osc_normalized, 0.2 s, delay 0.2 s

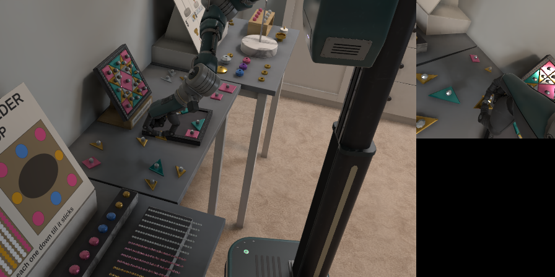R 463 -1 860, 5 1 -100, 100 1 5, 2, tips 18 34 106, 19 57 108, 6 45 64, -10 42 57, -22 41 52. Base. Camera 333 1042 1640, -1 -80 -60, -100 -5 8

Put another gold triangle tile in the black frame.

[-0.174, -0.257, -0.029, 0.003, -0.008, 0.095, 1.00, 0.000, 0.000, 0.000, 0.000, 0.000, 0.000, 0.000, 0.000, 0.000, 0.000, 0.000, 0.000, 0.000, 0.000, 0.000, 0.000, 0.000, 0.000]
